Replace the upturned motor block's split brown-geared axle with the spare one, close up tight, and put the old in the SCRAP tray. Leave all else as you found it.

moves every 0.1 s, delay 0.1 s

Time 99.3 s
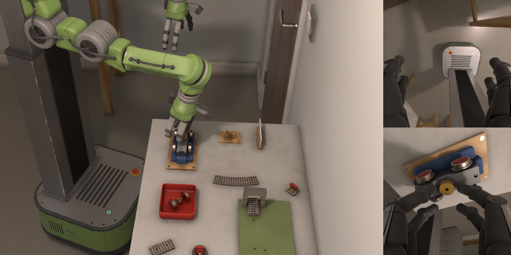C542 R491767540481598507470501405031t518476646i518523647m482523647r482477646e432702566 L489746643500600500462500407126t518574647i518426647m482426647r482574647e425710678

R498500497500473500500
R499501499500485500500
R500500500500494500500
hold
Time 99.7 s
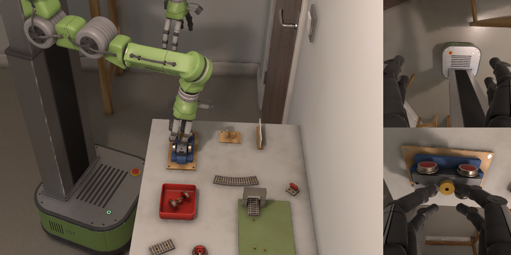C542 R490767538479598500505501400031t518476646i518523647m482523647r482477646e432700567 L489746643500600500462500407126t518574647i518426647m482426647r482574647e425710678

hold
R499499500499500499500t500505500i500494499m500495500r500505500
hold
Rt500505500i500494500m500495500r500505500
Rt500505500i500495500m500495500r500505500
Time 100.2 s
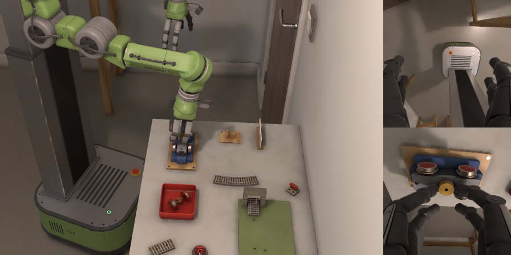C542 R490767538480598499505500400024t518480646i518520646m482520647r482480646e431700568 L489746643500600500462500407126t518574647i518426647m482426647r482574647e425710677

Rt500501500i500499500m500499500r500501500
R499499500500501500500t500504498i500494497m500495498r500505498
R499499501500507500500t500507497i500489495m500491496r500509496
R499500502500515500500t500509497i500487495m500489496r500511496
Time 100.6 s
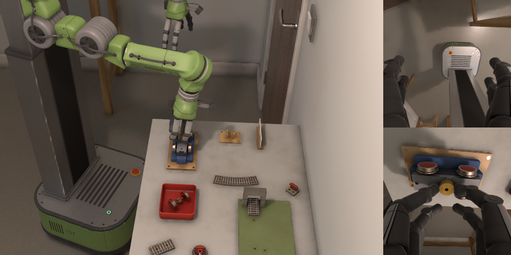C542 R490767538480598499505500400020t518481647i518518647m482516646r482484646e431700568 L489746643500600500462500407126t518574647i518426647m482426647r482574647e425710677

R500499504500527500500t500509497
R500499505500538500500t500510497i500487496m500495499
R501499505500547500500m500497499r500503499
R502499505499553500500
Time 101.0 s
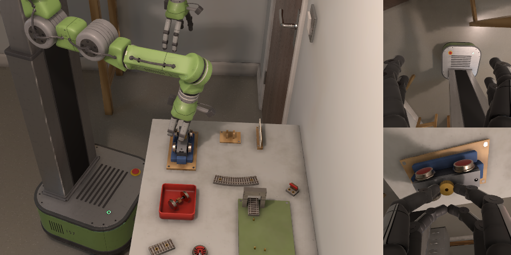C542 R491767540480598506468500405018t518483646i518517646m482507643r482493643e432702566 L489746643500600500462500407126t518574647i518426647m482426647r482574647e425710677

R504499505499555500500
R505499504500556500500
R505499503500556499500
R506500502500556500500
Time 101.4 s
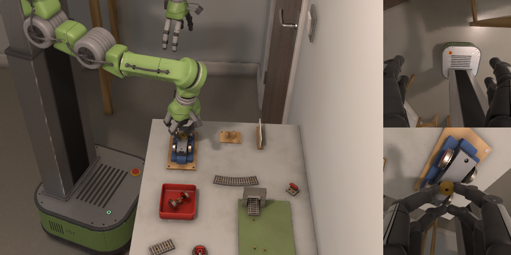C542 R493767542490598518410499456018t518483647i518517647m482507643r482493643e429708565 L489746643500600500462500407126t518574647i518426647m482426647r482574647e425710678

R506499500500556500500
R506499499500557500500
R505500498500556500500
R505499497500556500500
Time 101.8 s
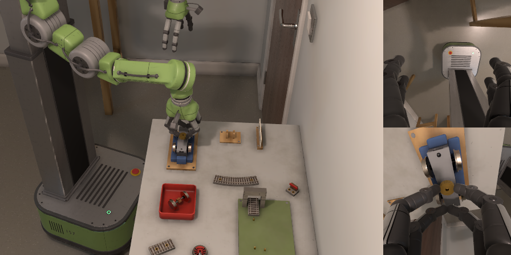C542 R496767542507598519407499537018t518483647i518517647m482506643r482493643e424717566 L489746643500600500462500407126t518574647i518426647m482426647r482574647e425710677

R504499496500556500500
R503499495500556500500
R501499494500556500500
R500499494500557500500
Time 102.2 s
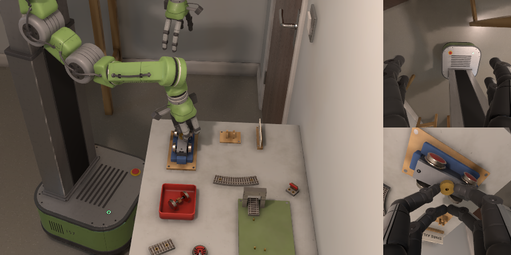C542 R498767540519598508463499593018t518483647i518517647m482506643r482493643e420724569 L489746643500600500462500407126t518574647i518426647m482426647r482574647e425710677

R499500494500557500500
R498499494500556500500
R496499494500556500500
R495499495500556500500
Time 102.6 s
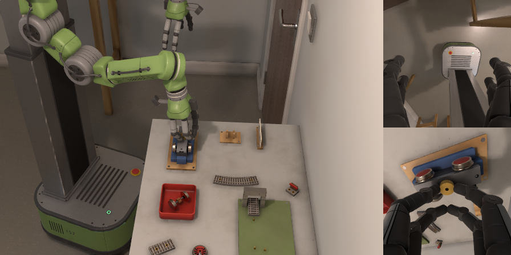C542 R498767537519598492543499590018t518483647i518517647m482507643r482493643e419727572 L489746643500600500462500407126t518574647i518426647m482426647r482574647e425710677

R495499496500557501500
R494499497500556501500
R493499499500556500500
R493499500499556500500
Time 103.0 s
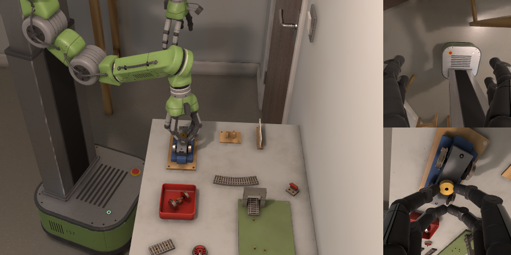C542 R495767535506598481596500529018t518483647i518517647m482507643r482493643e422727572 L489746643500600500462500407126t518574647i518426647m482426647r482574647e425710677

R493499501500557500500
R493499502500556500500
R493499504500556500500
R494499505500555500500
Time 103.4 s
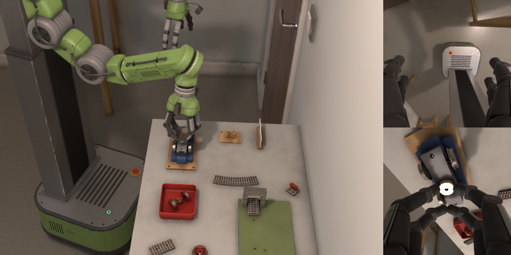C542 R492767535490598482586500450018t518482647i518517647m482507643r482493643e428726571 L489746643500600500462500407126t518574647i518426647m482426647r482574647e425710677

R496499505500551500500
R497499505500544500500
R497499504500532500500
R498499503500521500500
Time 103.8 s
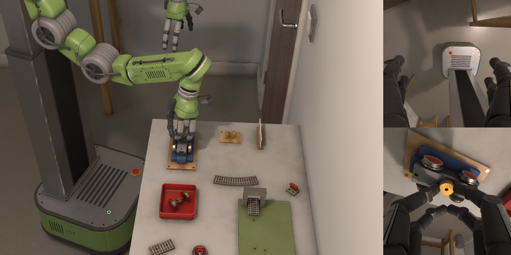C542 R491767537481598493529499404018t518482647i518517647m482507643r482493643e432722568 L489746643500600500462500407126t518574647i518426647m482426647r482574647e425710678

R499499501500511500500
R499499501
hold
hold
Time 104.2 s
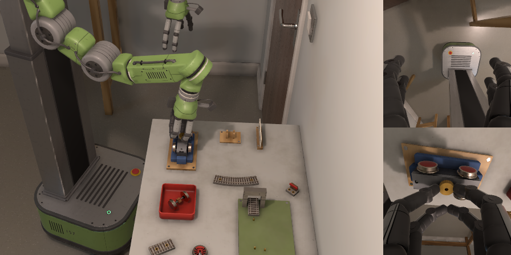C542 R490767538479598497510499400018t518483647i518517647m482507643r482493643e433720567 L489746643500600500462500407126t518574647i518426647m482426647r482574647e425710678

R499499499500493499500t500507497i500490496m500498499r500502499
R499498498500484499500t500502499i500496499m500499500r500501500
R500498497500472500500t500499500i500501500m500501500r500499500
R501498496500462500500t500499500i500502500
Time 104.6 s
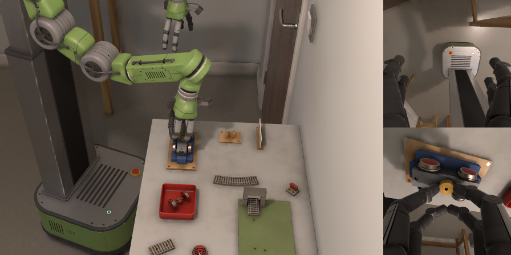C542 R490767537481598494525500403020t518481647i518517647m482507643r482493643e432721568 L489746643500600500462500407126t518574647i518426647m482426647r482574647e425710678

R502498496500453500500t500499500i500502500m500502500r500498500
R503499496500447500500t500498500i500502500m500503500r500497500
R504500496500444500500t500495500i500505500m500509501r500491501
R505500497500443500500t500496500m500511502r500489502
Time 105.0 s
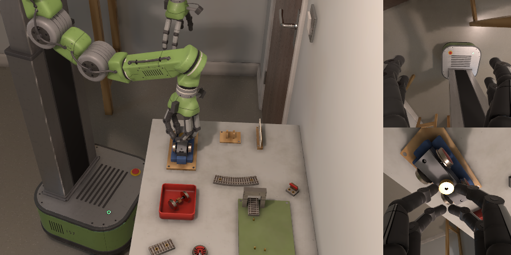C542 R492767535489598483583500444025t518479647i518520647m482509643r482490643e429722570 L489746643500600500462500407126t518574647i518426647m482426647r482574647e425710678

R505499499500444500500t500498500m500511503r500490503
R506499500500444500500r500493502
R505500501500444500500m500505502
R505500502500444500500r500497501
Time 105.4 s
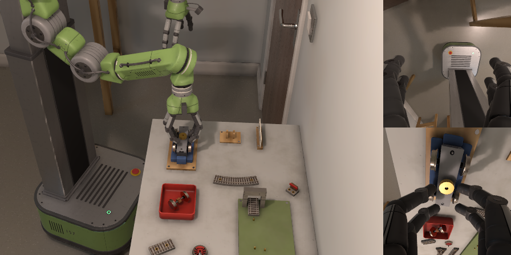C542 R495767534505598480597500523032t518476647i518524647m482521646r482479646e423725572 L489746643500600500462500407126t518574647i518426647m482426647r482574647e425710677

R505499504500444500500m500502500
R504499505500444500500
R502499506501444500500
R501500507501444500500
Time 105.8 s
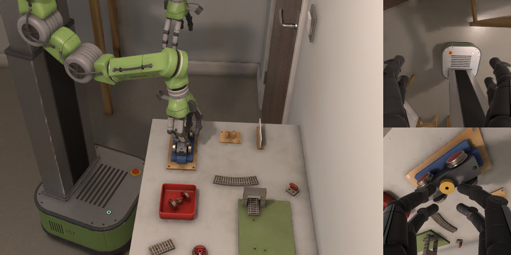C542 R498767536517598490549500587032t518476647i518524647m482523647r482477647e419725572 L489746643500600500462500407126t518574647i518426647m482426647r482574647e425710677

R500500507500444500500
R499499507500443499500
R498499507500443499500
R497499506500444500500
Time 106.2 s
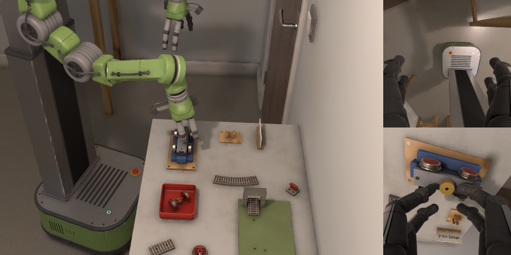C542 R498767540519598507469499595032t518476647i518524647m482524647r482477647e419723570 L489746643500600500462500407126t518574647i518426647m482426647r482574647e425710677

R495499506500444500500
R494499505500443500500
R493499504500443500500
R492499502500444500500
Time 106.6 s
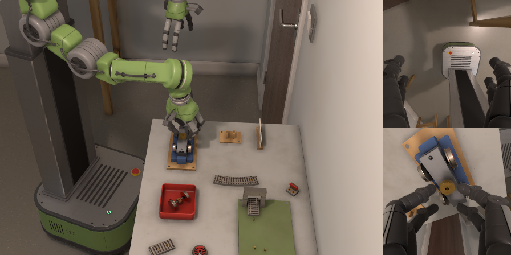C542 R496767542508598518409499541032t518476647i518524647m482524647r482477647e423717567 L489746643500600500462500407126t518574647i518426647m482426647r482574647e425710677

R492499501500444500500
R493499500500443500500
R493499498500443500500
R493499497500444500500
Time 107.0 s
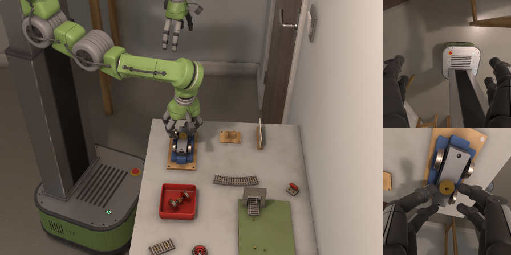C542 R493767542491598518408499460032t518476647i518524647m482524647r482477647e428709565 L489746643500600500462500407126t518574647i518426647m482426647r482574647e425710677

R494499496500444500500
R496499495500444500500
R497500495500448500500
R498500496500455500500
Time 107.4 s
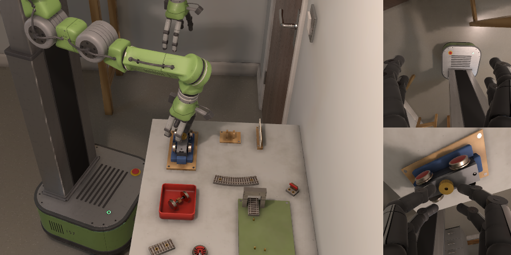C542 R491767540481598506466499406032t518476647i518524647m482524647r482477647e432702566 L489746643500600500462500407126t518574647i518426647m482426647r482574647e425710678

R498500496500467500500
R499500498500479500500
R499500499500490500500
hold
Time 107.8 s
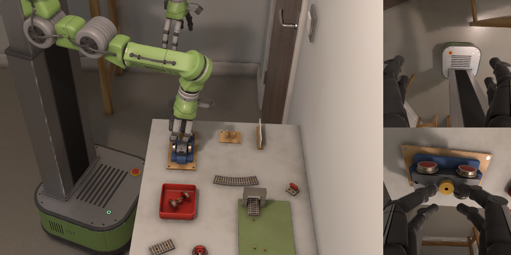C542 R490767538480598498508499400032t518476647i518524647m482524647r482477647e432700568 L489746643500600500462500407126t518574647i518426647m482426647r482574647e425710678

hold
hold
R499500501501500500500t500506500i500494500m500495500r500505500
hold
R499500501t500506500i500494500m500495500r500505500
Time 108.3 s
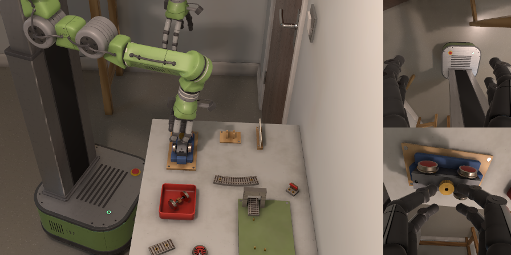C542 R490767538479598498510500400026t518479647i518521647m482521647r482479647e432700568 L489746643500600500462500407126t518574647i518426647m482426647r482574647e425710677

Rt500506500i500494500m500495500r500505500
Rt500501499i500499499m500495500r500505500
R498500501500501499500t500504498i500495498m500497499r500503499
R498500501500507500500t500507497i500490496m500494497r500507497
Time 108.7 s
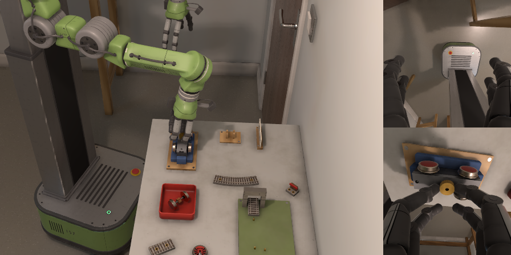C542 R490767538480598498509500400021t518482647i518519647m482516647r482485647e432700568 L489746643500600500462500407126t518574647i518426647m482426647r482574647e425710677

R499500502500515500500t500511496i500485494m500490495r500510495
R500499503500527500500i500484494r500509496
R500499505500538500500i500485495
R501499506500548500500
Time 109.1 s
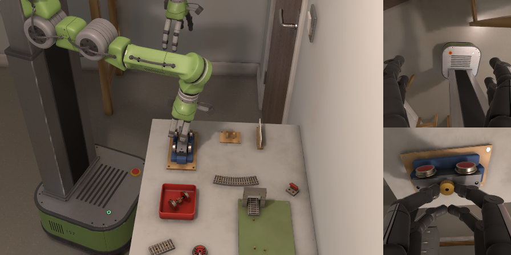C542 R490767539480598504480500402019t518483647i518518646m482507642r482493643e432701567 L489746643500600500462500407126t518574647i518426647m482426647r482574647e425710677

R502499506500554499500m500498500
R503499505500556500500
R504499504500556500500
R505499503499556500500
